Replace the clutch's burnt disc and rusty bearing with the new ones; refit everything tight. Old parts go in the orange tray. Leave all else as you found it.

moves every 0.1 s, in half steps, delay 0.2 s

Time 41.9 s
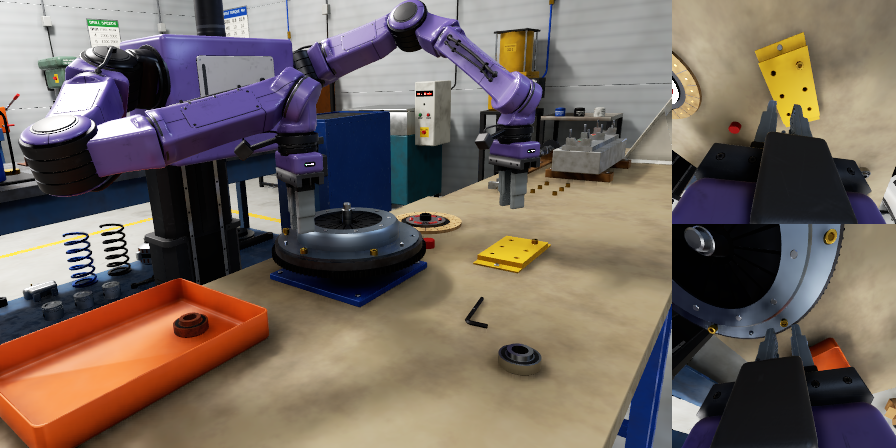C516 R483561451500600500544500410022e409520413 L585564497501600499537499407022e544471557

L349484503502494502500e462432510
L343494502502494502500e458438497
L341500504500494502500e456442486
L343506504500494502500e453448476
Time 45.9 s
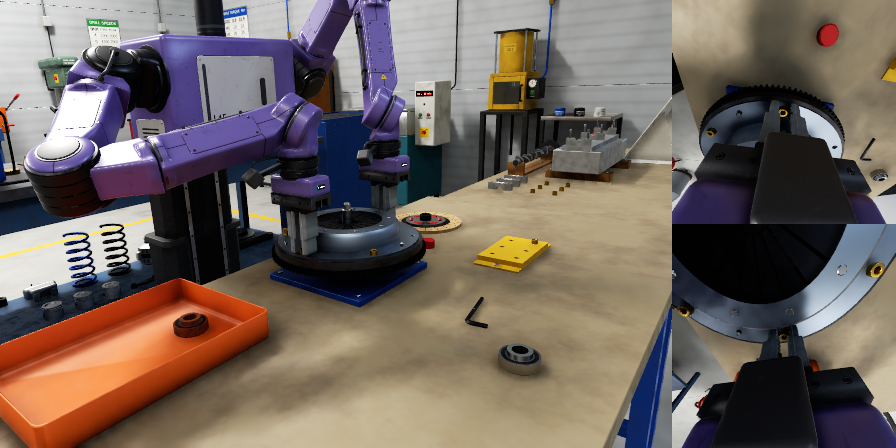C516 R483570451500600500576500435015e407527416 L522571498500600500576500435015e513443538

R504500515 L496500485
R508500524 L492500474
R514500514e519506507 L483500483
R515500496e511506506 L484498501
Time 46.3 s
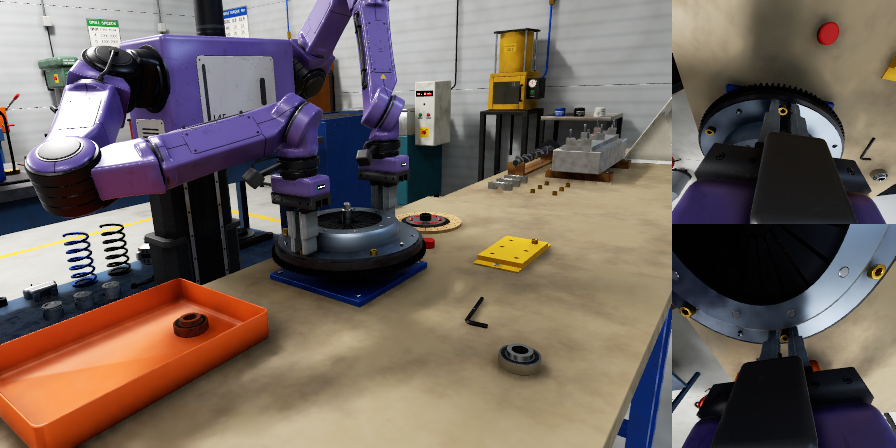C516 R483570453500600500576500436016e409527416 L521571496500600501576501436016e512443537

R493500468e480500497 L505500529
R470500450e451494490 L529500547
R461500457 L538500539
R472500487 L530500513
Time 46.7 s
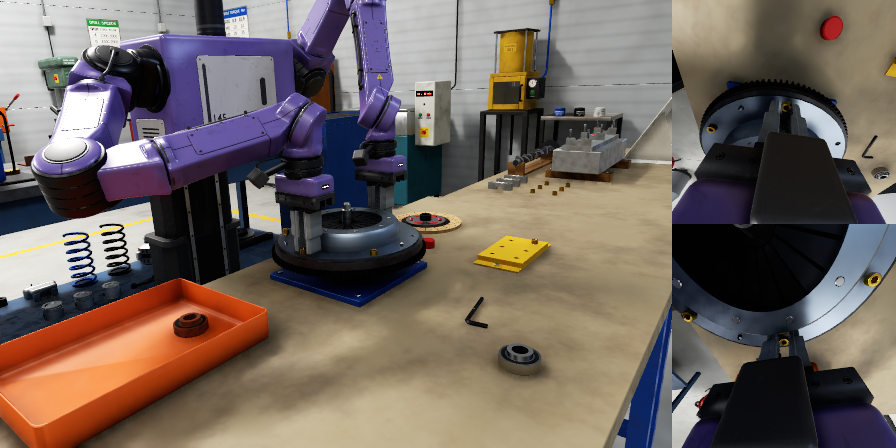C516 R483571452500600501577501436017e409528417 L521570498500600500577500436016e511442537

R502500527 L498502473
R530500550e549510510 L471500453
R542500541e557512514 L461500457
R530500513 L472498487
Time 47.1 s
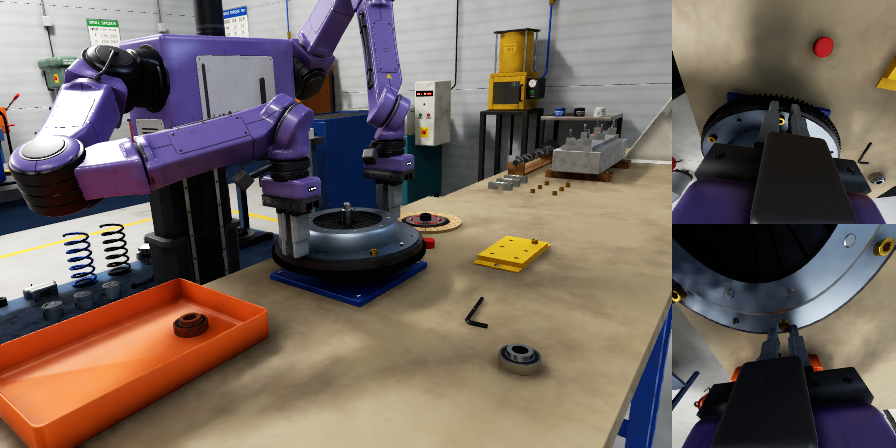C516 R481570451501600499576499435017e406527416 L522571498499600501576501435017e513443538

R498500473 L502498527
R470498450 L526500549
R461498457e445494491 L538500539
R470500487 L529502511
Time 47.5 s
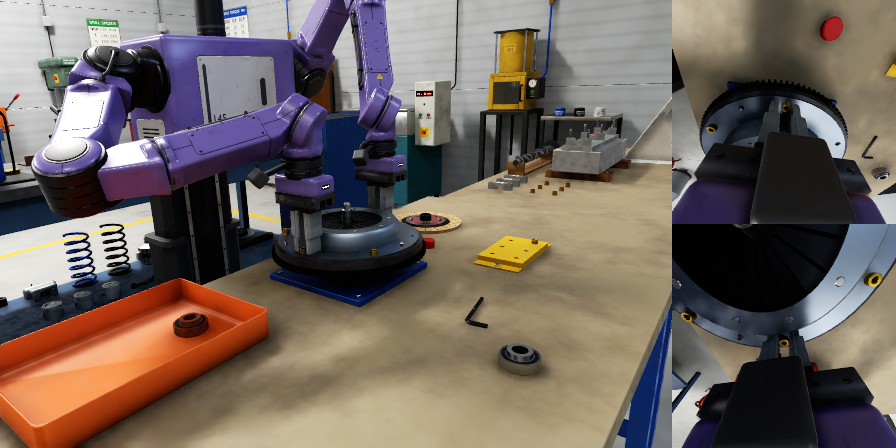C516 R482571450500600501577501436017e406527416 L522570499500600499576499436017e512442538

R504500527 L498502473
R530500550 L471500453
R544500542e557510512 L461500457
R530500515e533508510 L472500487
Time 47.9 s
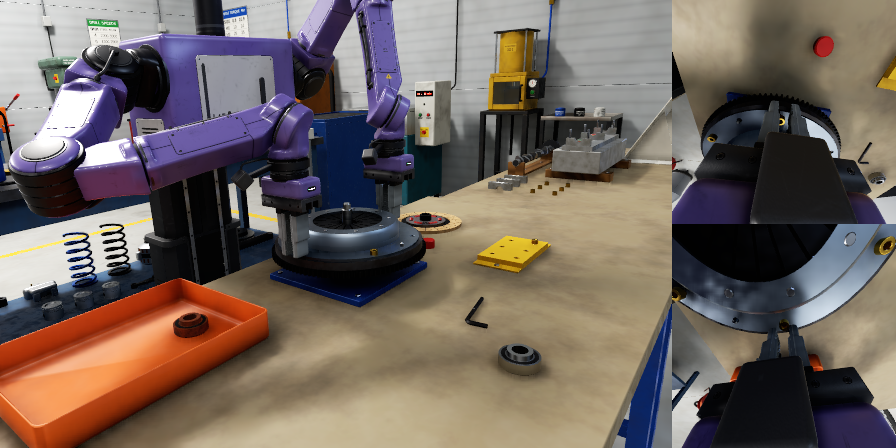C516 R481570451501600499576499435017e406527416 L522571498499600501576501435017e513443538

R500500476e488502500 L500498524e503492517
R473498455e455494490 L525498545
R462500459e449492489 L534500536
R472500487e468496495 L527502511
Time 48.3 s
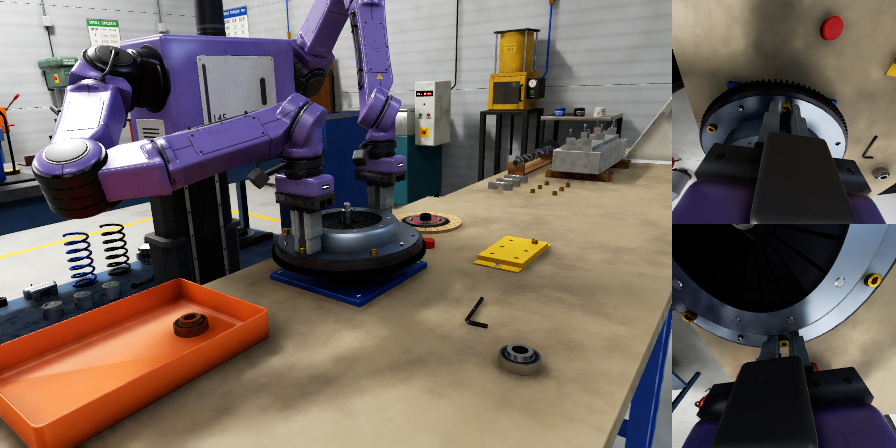C516 R484571452500600501577501436017e409528417 L521570497500600500577500436016e511442537

R502500525e512502502 L500502474
R529500545e547508510 L475500455
R538500539 L466500462
R528500513 L473498489
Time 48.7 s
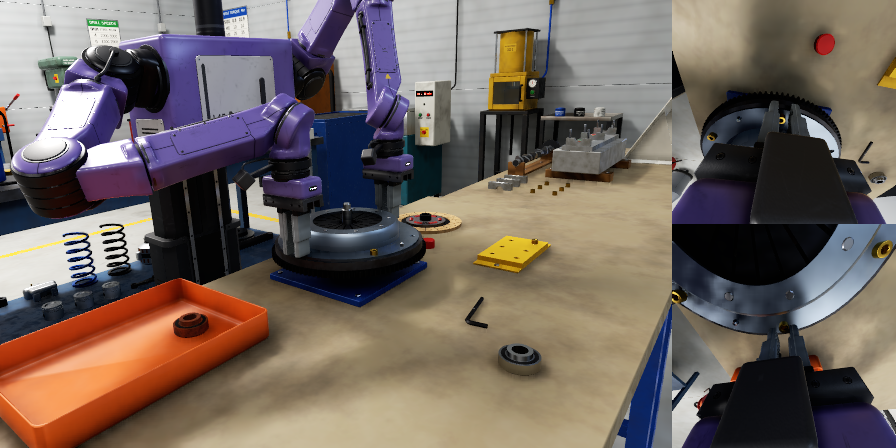C516 R481570450501600499576499435017e403527416 L523571499499600501576501435017e514443539

R498500475 L500498524
R473500455e455494490 L525500545
R464500463e451496492 L536500537
R473500491e470500497 L529502511
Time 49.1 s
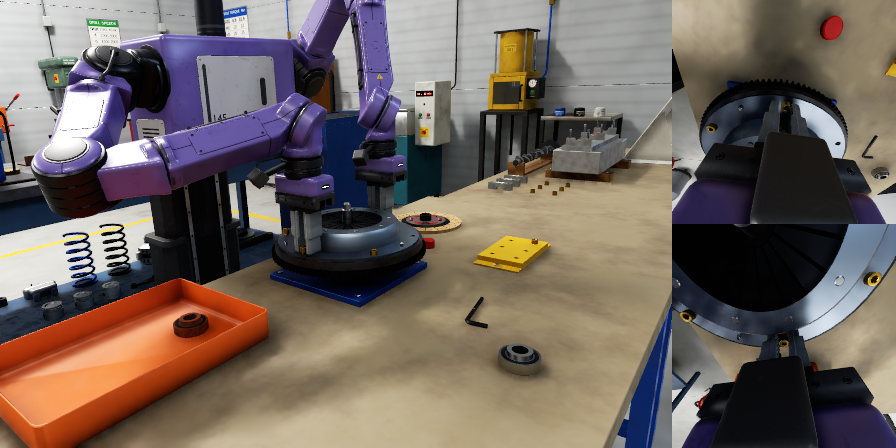C516 R483571451500600501577501436017e409528417 L521570497500600500576500436016e511442537

R503500529e512504504 L500502476
R529500545e547508510 L475500455
R536500537e551506511 L464500461
R525500506e529504507 L472498487
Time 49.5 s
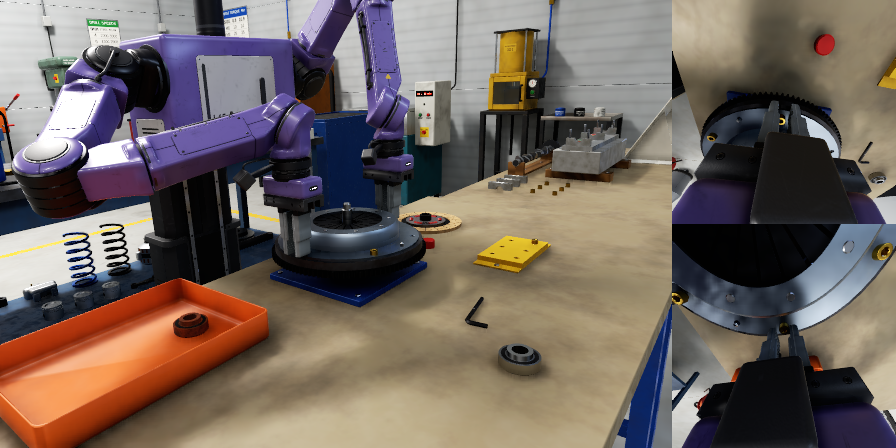C516 R481570450501600499576499435017e404528416 L523571499499600501576501435017e514443539

R497500471e487496496 L500498524
R473498455e455494490 L525498545
R464498463 L535500534
R473500491 L527502509
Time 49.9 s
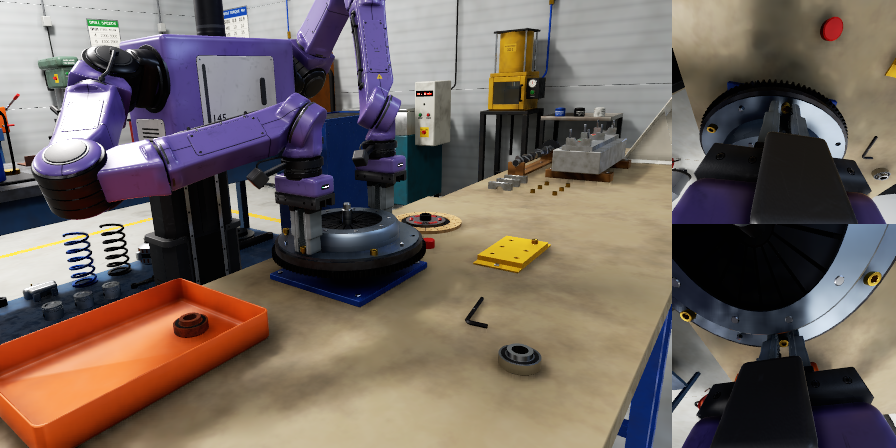C516 R482571450500600501577501436016e406528416 L522570499500600500577499436016e512442538

R502500527 L499502471
R527500545 L473500455
R538500537e551510513 L466498464
R529500509 L475498492
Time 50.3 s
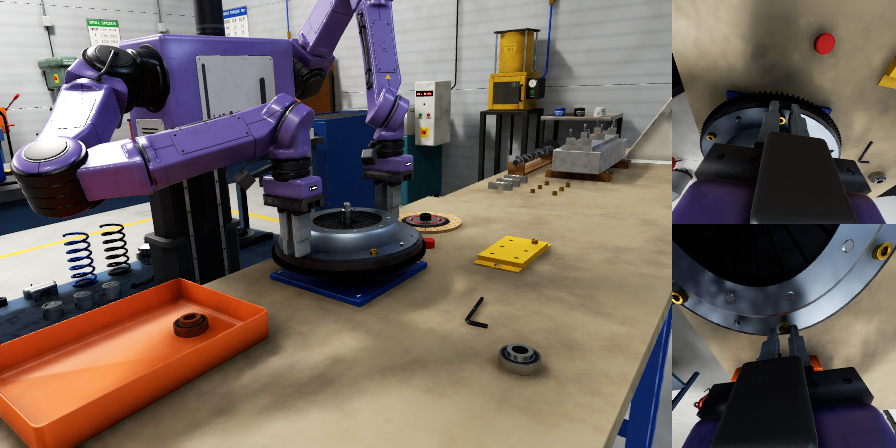C516 R482570451501600499576499435017e406527416 L522571497499600501576501436017e513443538

R498500473 L502498527
R473500455 L525500545e519492532
R464500463 L535500534
R473500489 L527502511502504502500
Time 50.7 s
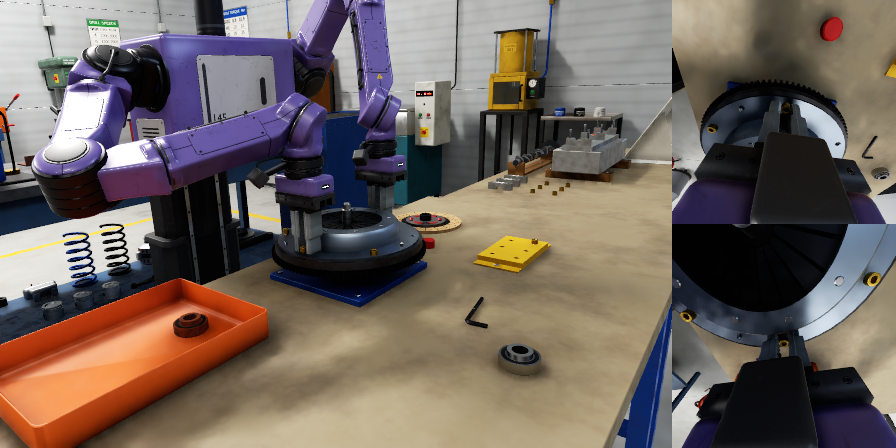C516 R482571450500600501577501436016e407528416 L522570499500600500577499436016e512442538

R502500527e512506504 L504500488502526500500
R527500545e545512512 L483498479500552500500
R538500537e551510513 L481496483498572500500
R528500513e533502508 L487496492498572500484
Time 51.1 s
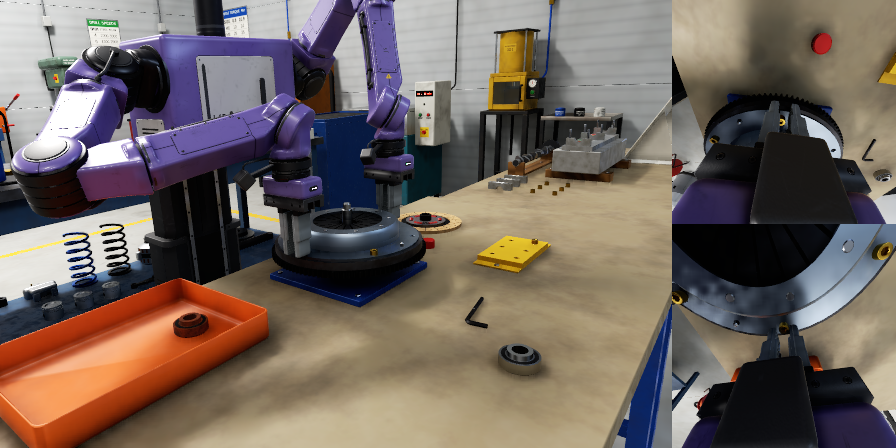C516 R481570450501600500576499435016e404527416 L524570500500600501571501429016e515443540

R506498491e502498500 L494498499498550500500
R488494486500500500506e483496495 L498500498500522500500
R484486487 L500498498502492500500
R489474494 L498496498502466500500
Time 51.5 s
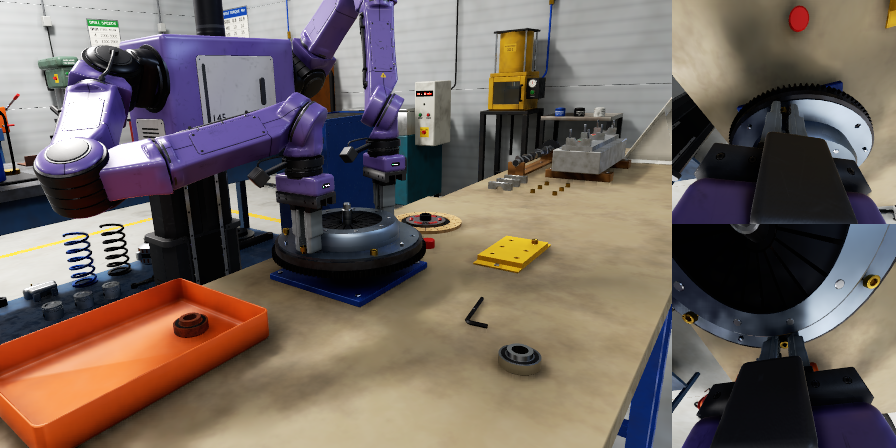C516 R484570452500600500577500436022e409528417 L522570498500600500539500408012e518444542

R496460499 L498494500500426500500
R500456500 L500494500498392500500e457486479
R500468500 L500496500500370500500
L500496500500370500500
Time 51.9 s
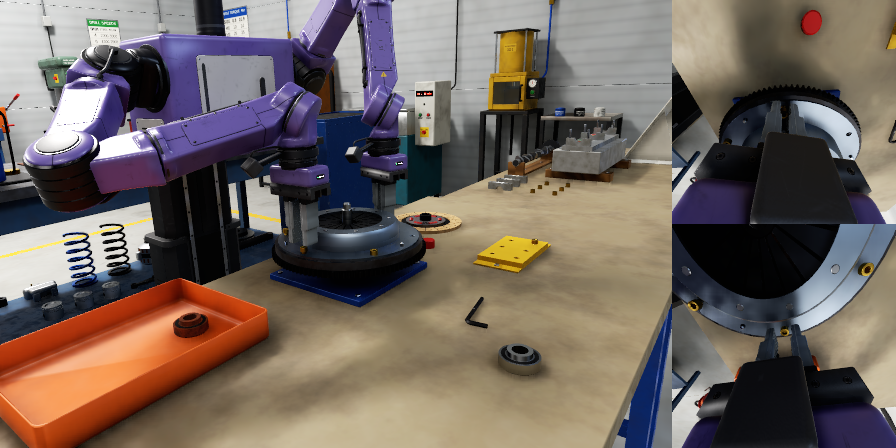C516 R483564452500600500577500436022e409524415 L522569498500600500571500429012e513442539

L500498500500410500500
L500498500500456500500
hold
hold
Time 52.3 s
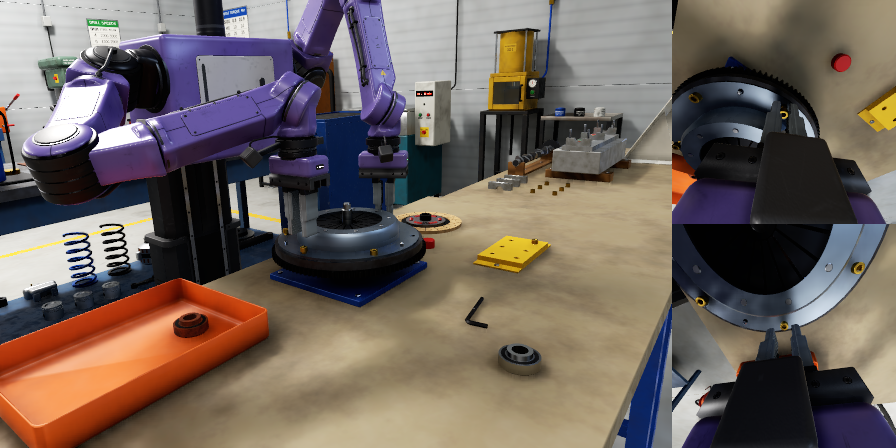C516 R483562451500600500577500436022e409523414 L522569498500600500598500480012e506440536

hold
R504484499500494500500 L500488500
R511470498500488500500e512490498 L502474500
R527470494500478500500e528494503 L510458500
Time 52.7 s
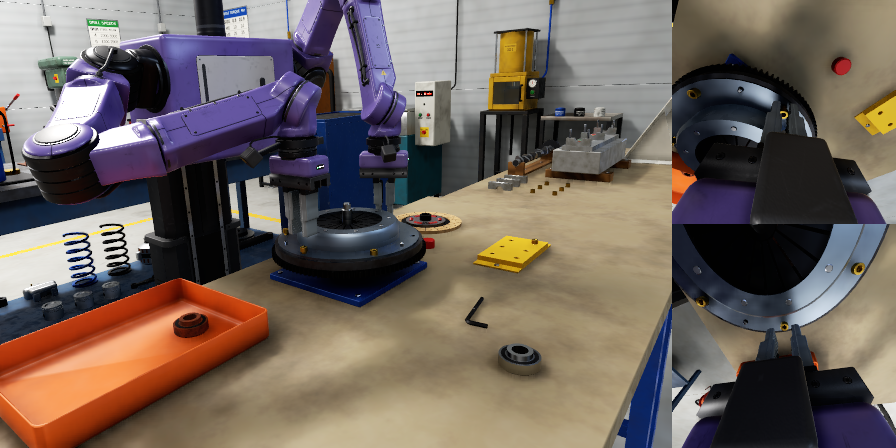C516 R483562451500600500577500436022e409522414 L522568498499600500598501483012e506440536

R548482492500470500500e543504511 L523452498
R579494487500456500500e565514523 L554464493
R602500483500444500500e581520536 L586482486
R613512480500436500500 L617496481
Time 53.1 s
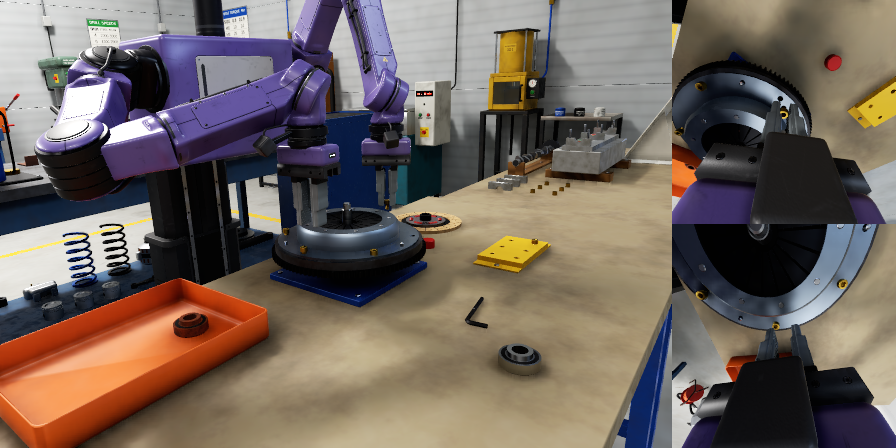C516 R488558450500600500585500448022e413522415 L524561497500600500598500482012e505437540

R609520482500438500500e580512544 L635500478
R582518485498452498500e559506534 L645502480
R554508491498468498500 L645500480
R525502494 L646500478
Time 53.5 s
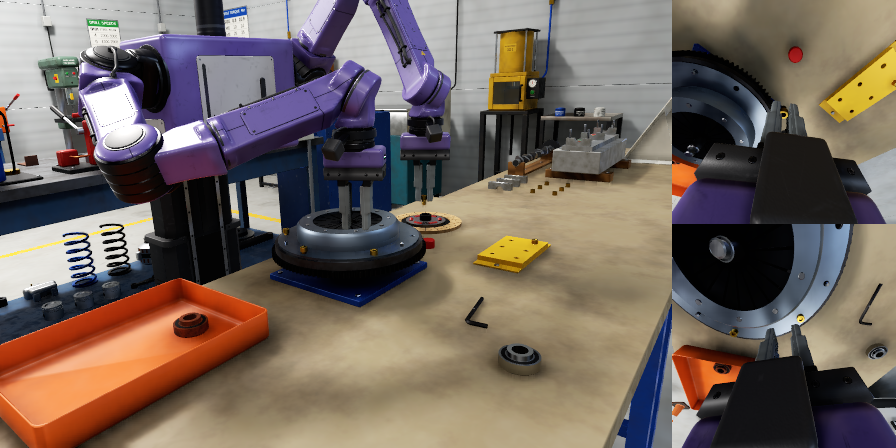C516 R509560447499600501599501486022e431525423 L549560493499600500598501482012e518444542

R511500498 L644502477
L639514479e562586490
L629532479e559600486
L608566484e550614480
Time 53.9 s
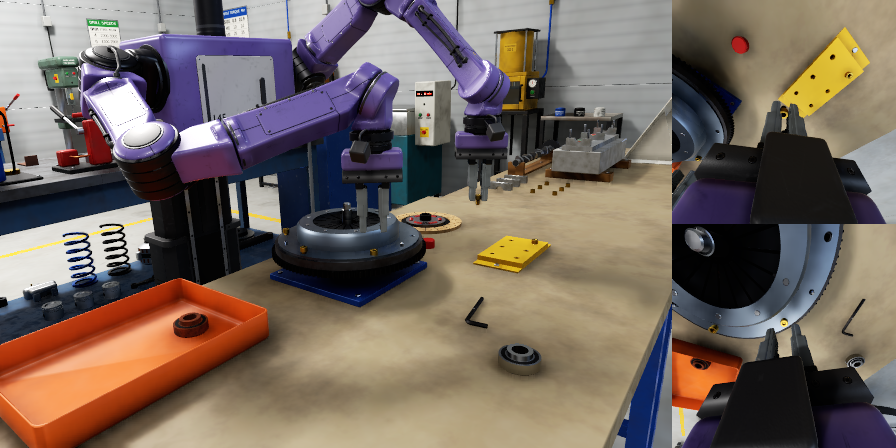C516 R513560446500600500600500493022e434525425 L574561490499600500598501482012e530457540

L583592488e538622476
L552590491e524604480
L528568492e513574484
L511538494e505540493
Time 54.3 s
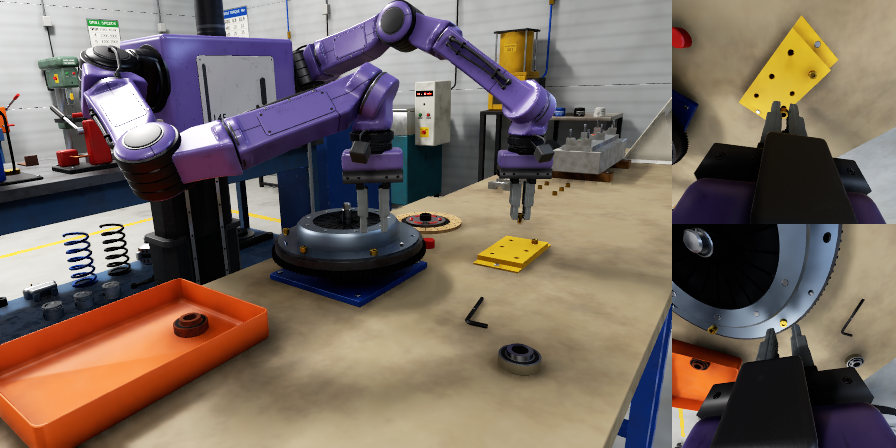C516 R513561446500600500600500492022e434525425 L591574488499600501598502483012e538478537

hold
hold
hold
hold
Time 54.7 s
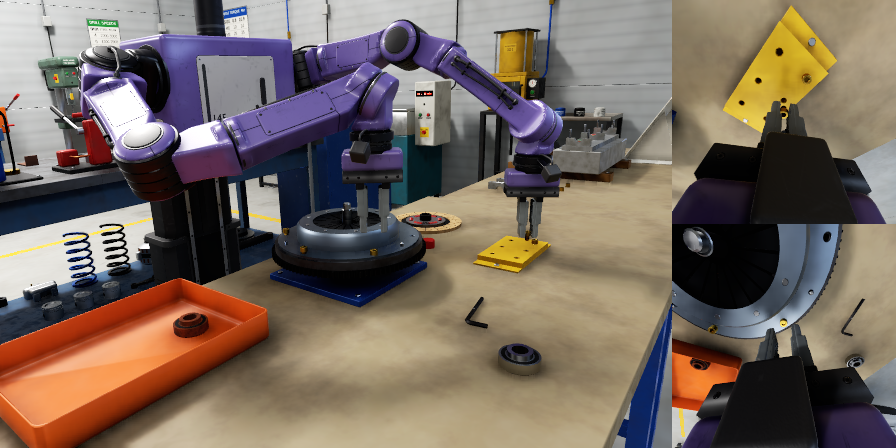C516 R513560446500600500600500492022e434525425 L593579487500600500598500482012e538483536

L498510498
L498520498
L498528500
L500526500
L500522500
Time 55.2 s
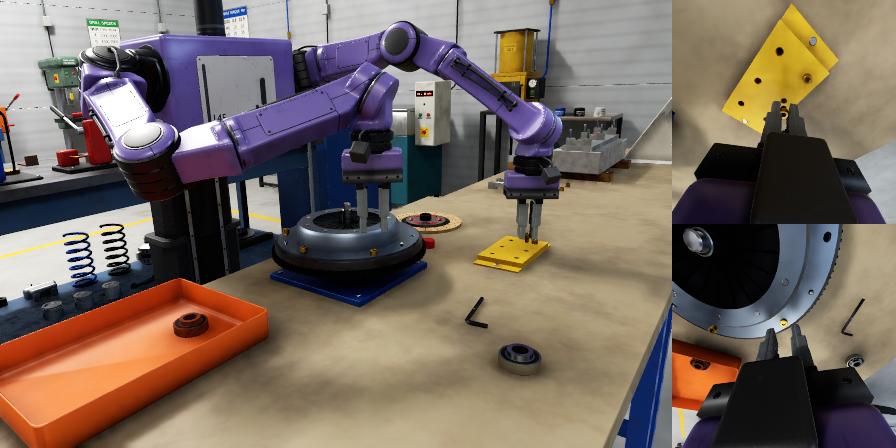C516 R513560446500600500600500492022e434525425 L592581487499600500598501482012e538485535

L500520500
L500514500
L500510500
hold
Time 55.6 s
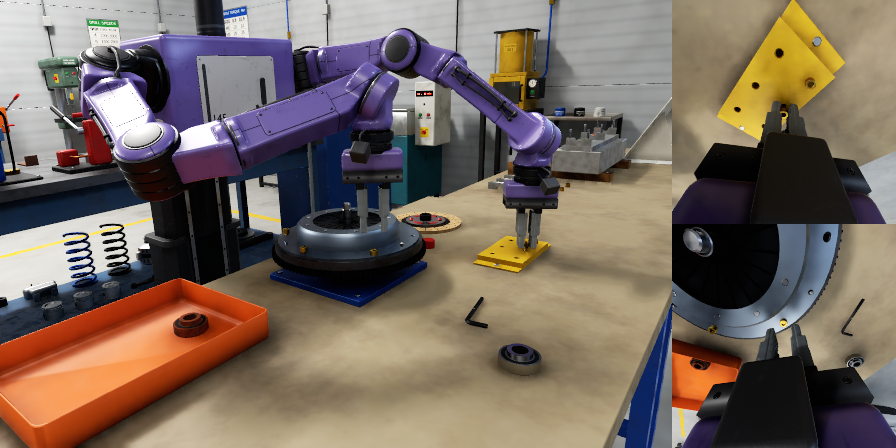C516 R513561446500600500600500492022e434525425 L592585487499600500598501482012e538488535

L500502500
hold
hold
L500500500500500500510
hold
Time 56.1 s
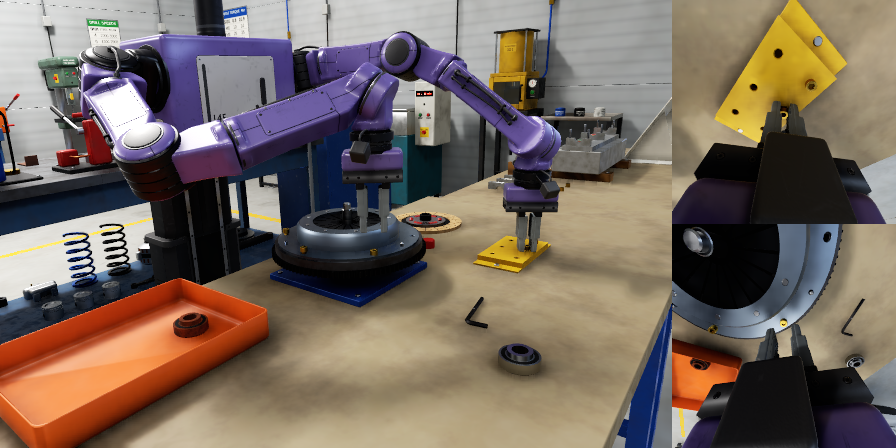C516 R513561446500600500600500492022e434525425 L592587487499600500598501482012e538489535

hold
hold
L500496500
L500486500
L498472502
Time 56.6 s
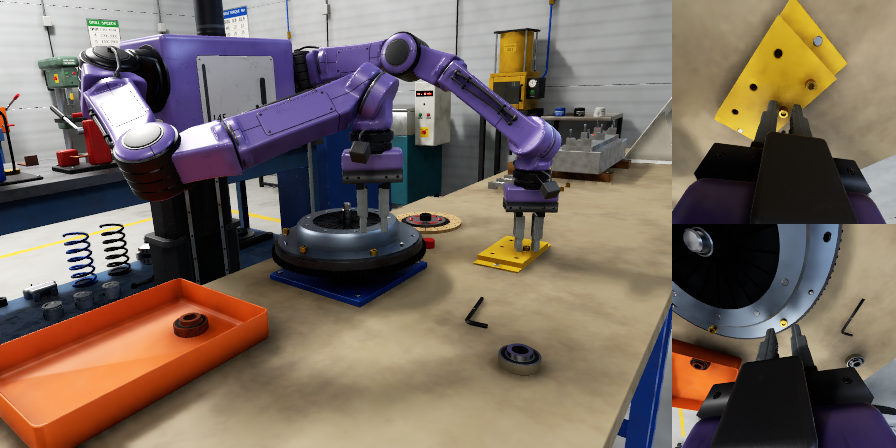C516 R513561446500600500600500492022e434525425 L593587487499600500598501482022e538489535

L488456502500510500500
L473442504500524500500
L446428507500548500500
L423418511500570500500
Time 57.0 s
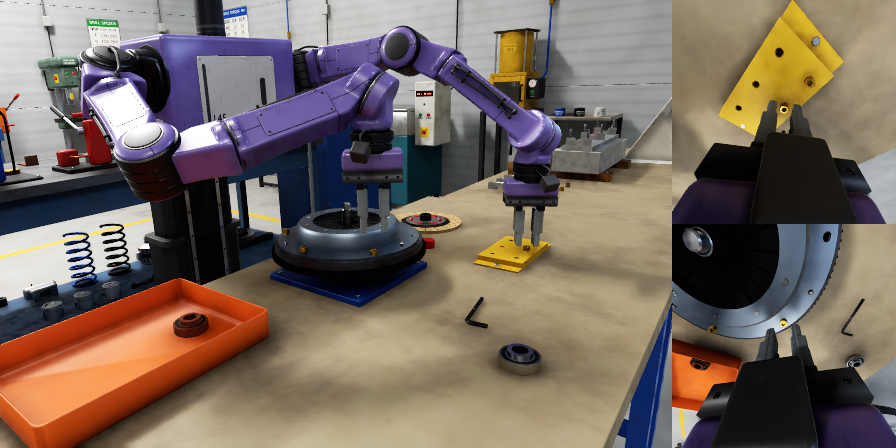C516 R513561446500600500600500492022e434525425 L592583487500600500598500481022e538485535

L404410516500588500500e475380551
L393410519500596500500e474390560
L386426517502600500500e474408560
L383450519502602502500
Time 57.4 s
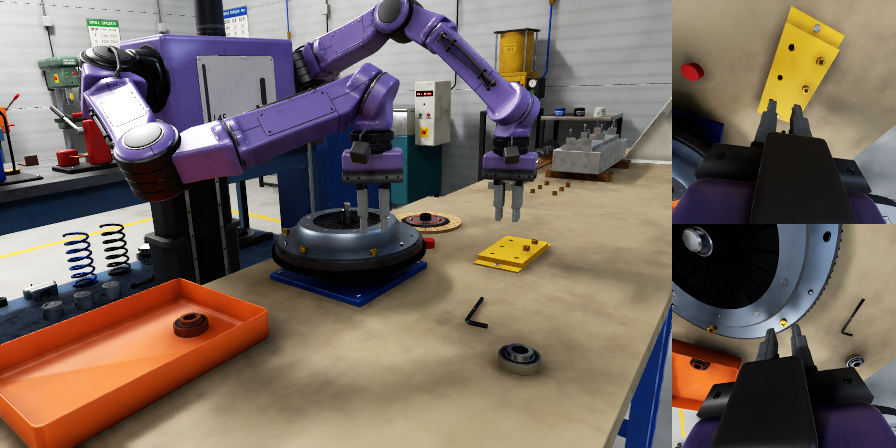C516 R513561446500600500600500492022e434525425 L578567489500600500580499440022e534460544

L381474519502604502500
L379490518502604502500
L377498518502602500500e490472535
L377500520502602502500
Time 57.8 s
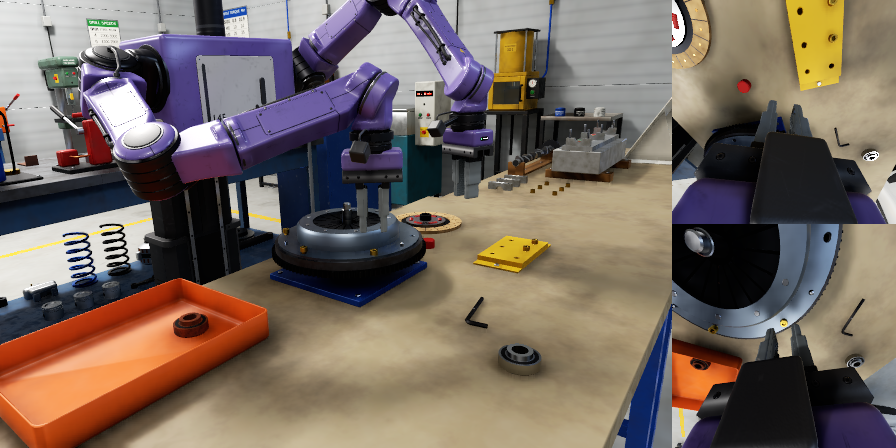C516 R513561446500600500600500492022e434525425 L557558493501600500528500404022e530449552

L379500520500602502500
L379500520500602502500
L379500520500602500500e496492513
L379500518502602500500e501498508
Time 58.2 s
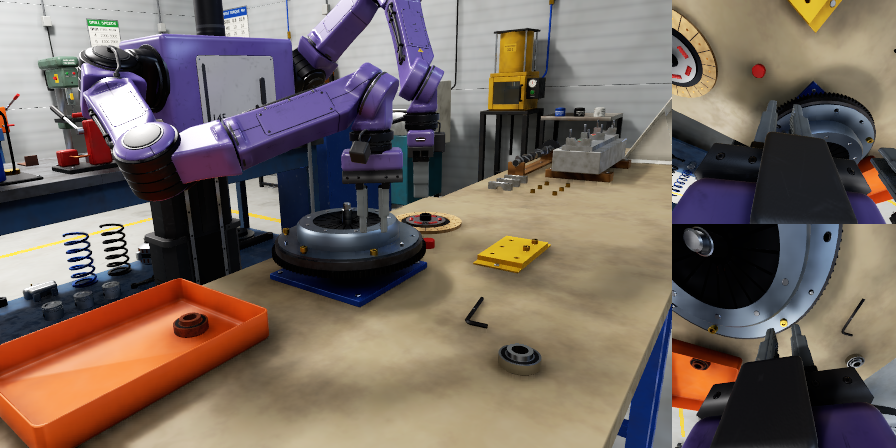C516 R513561446500600500600500492022e434525425 L538558495501600500473500404022e529446557

L379500518502600502500e502502502
L379502518502600502500e500504490
L379510520500602502500e500506478
L383516519500600502500e498512465
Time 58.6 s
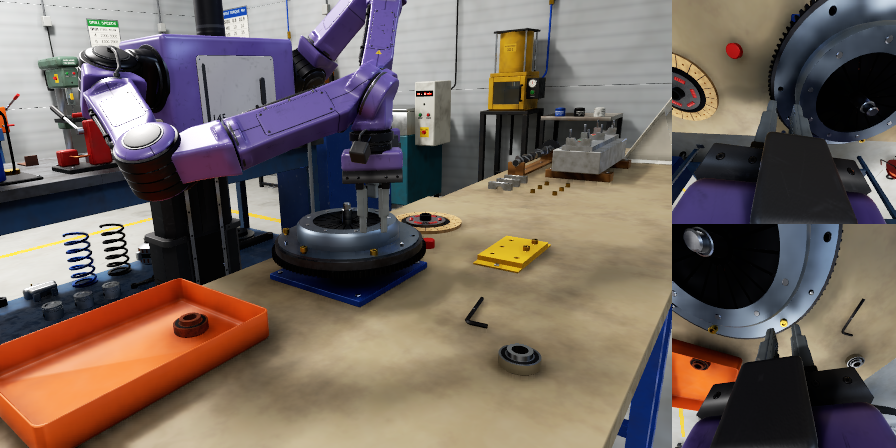C516 R513561446500600500600500492022e434525425 L513558499501600500416501445022e527445558

L408516515500578502500e498512465
L438510510500552502500e498510473
L469504505500526500500e500506486
Le501504494
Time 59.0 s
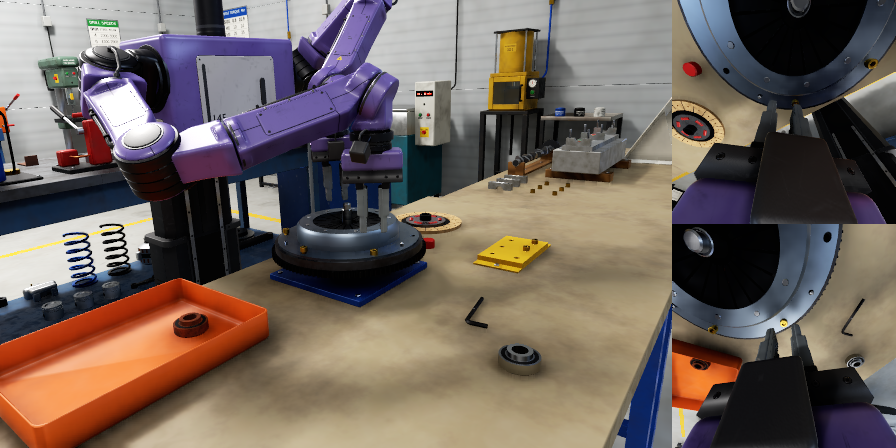C516 R513560446500600500600500492022e434525425 L494560502500600500400500499022e527446552

hold
L500500500500500502500
hold
hold
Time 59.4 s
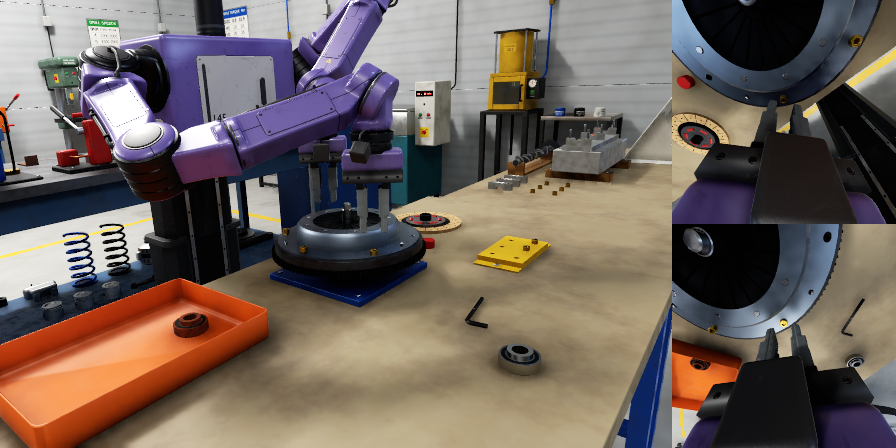C516 R513561446500600500600500492022e434525425 L492561503501600500400501507022e527447551

R498528500500498500500 L502528502
R498554500 L502554502
R498560500e487538514 L500560502
R500544500 L500542500
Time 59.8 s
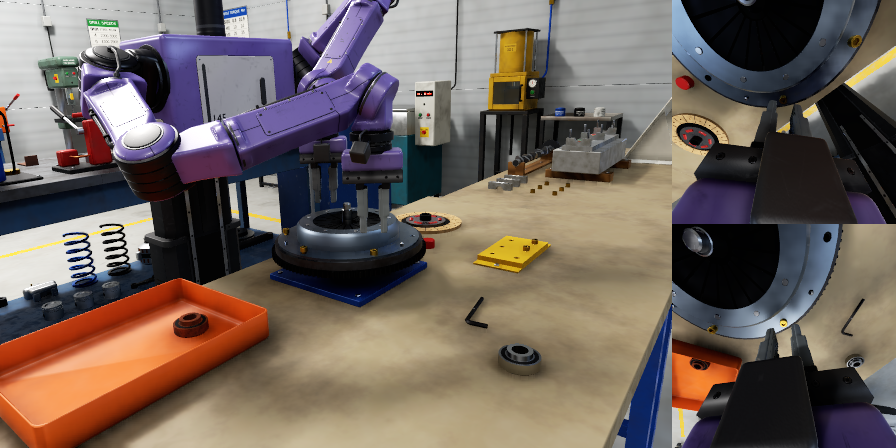C516 R513561446500600500600500493022e434525425 L492562503500600500400500507022e527447551

R500522500 L500520500
R500508502500500498478 L500508502500500500478
hold
L500500500
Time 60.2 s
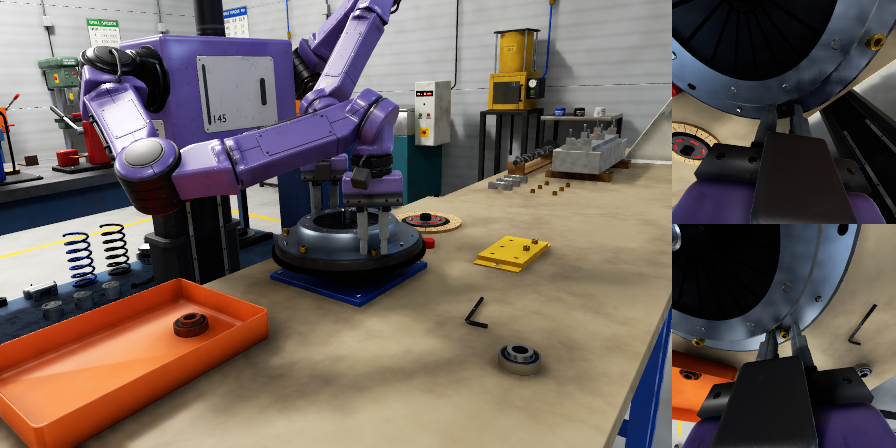C516 R512570446500600500600500493021e432531427 L492570503500600500400500507022e526451544

hold
R500500500500492500500 L500500500500492500500
R500500500500454500500e501506506 L500500500500454500500
R500500500500410500500e500512510 L500500500500410500500e461472481
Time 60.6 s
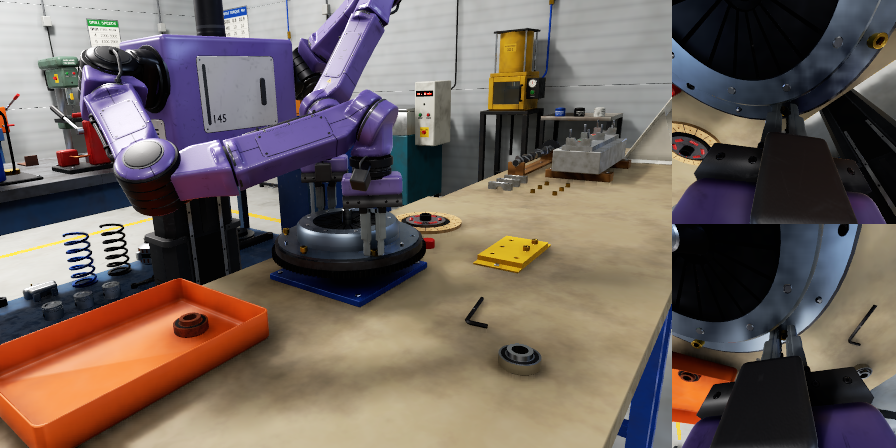C516 R513570446501600500600499494011e432531427 L492571503500600500400500506011e526451544

R500500500500378500500 L500500500500378500500
R500500500500376500500 L500500500500376498500e439464478
R500500500500412500500e501496496 L500500500500412498500
R500500500500456500510 L500500500500456500510
